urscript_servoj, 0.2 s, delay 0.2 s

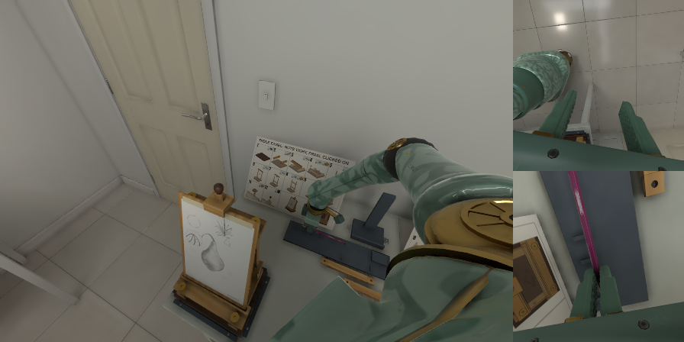R joints 62 59 -118 70 103 -40 -5, 349 -484 53, -1 0 -100, -48 88 1, 6. L joints 51 80 -49 118 122 -114 -7, 354 401 369, -1 0 -100, 98 18 -1, 54. Torso joints 473. Base. Head -35 42. Camera 98 -48 767, 61 -43 -67, -57 -82 0
servoj([1.0851, 1.0281, -2.0642, 1.2255, 1.7996, -0.6989, -0.0807]) # right
rq_move(241) # right
servoj([0.8823, 1.3926, -0.8610, 2.0578, 2.1223, -1.9871, -0.1168]) # left
rq_move(129) # left
set_torso([0.473])
set_base([0.000, 0.000, 0.0000])
set_head([-0.6100, 0.7332])

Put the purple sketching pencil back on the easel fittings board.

servoj([1.0401, 0.9919, -2.0434, 1.1562, 1.8299, -0.6757, -0.1455]) # right
rq_move(254) # right
servoj([0.8826, 1.3920, -0.8614, 2.0576, 2.1225, -1.9879, -0.1160]) # left
set_base([0.000, 0.000, -0.0002])
set_head([-0.6090, 0.7328])
